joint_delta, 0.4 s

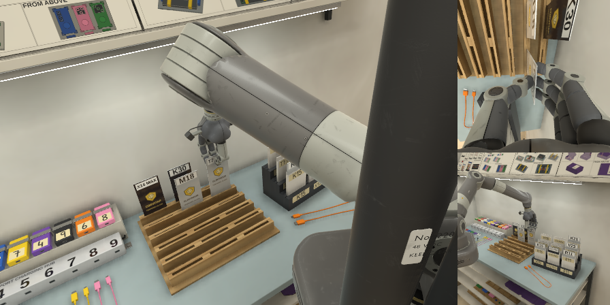R joints -66 57 -57 88 41 64 -53, 640 326 196, 17 9 -98, 87 46 19, 0, tips 0 -11 175, 30 8 178, 0 8 178, -30 9 178. Torso joints 821. Camera -204 263 735, 85 2 -53, -5 -99 -11

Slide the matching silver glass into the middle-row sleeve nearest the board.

R454411453592477495459500t500520490i500489495m500489496r500489496
